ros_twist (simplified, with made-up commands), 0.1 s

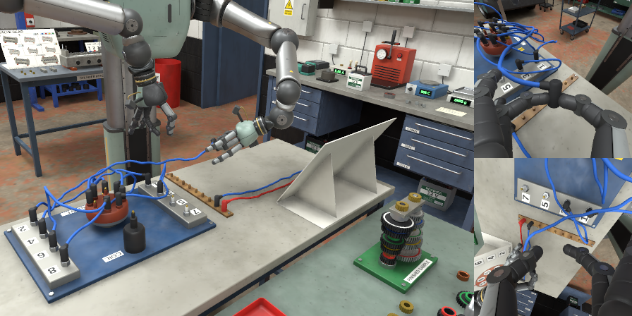R 434 -106 250, 14 24 -96, -85 -46 -24, 28, tips 0 -24 145, 23 103 129, 0 22 147, -23 99 132. L 449 70 174, -52 -70 -48, -80 60 -1, 9, tips 0 16 129, 23 -78 145, 0 -11 131, -23 -78 145. Base. Camera 1455 -568 672, -74 53 -41, 56 82 6

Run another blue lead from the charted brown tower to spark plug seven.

right_twist: {linear: {x: -0.022, y: 0.269, z: 0.009}, angular: {x: 0.45, y: -0.23, z: -0.29}}
right_gripper: {position: 0.028}
right_thumb: {thumb_x: 0.000, thumb_y: 0.000, thumb_z: 0.000}
right_index: {index_x: 0.000, index_y: 0.000, index_z: 0.000}
right_middle: {middle_x: 0.000, middle_y: 0.000, middle_z: 0.000}
right_ring: {ring_x: 0.000, ring_y: 0.000, ring_z: 0.000}
left_twist: {linear: {x: 0.000, y: 0.000, z: 0.000}, angular: {x: 0.00, y: 0.00, z: 0.00}}
left_gripper: {position: 0.000}
left_thumb: {thumb_x: 0.000, thumb_y: 0.000, thumb_z: 0.000}
left_index: {index_x: 0.000, index_y: 0.000, index_z: 0.000}
left_middle: {middle_x: 0.000, middle_y: 0.000, middle_z: 0.000}
left_ring: {ring_x: 0.000, ring_y: 0.000, ring_z: 0.000}
cmd_vel: {linear: {x: 0.000, y: 0.000}, angular: {z: 0.00}}
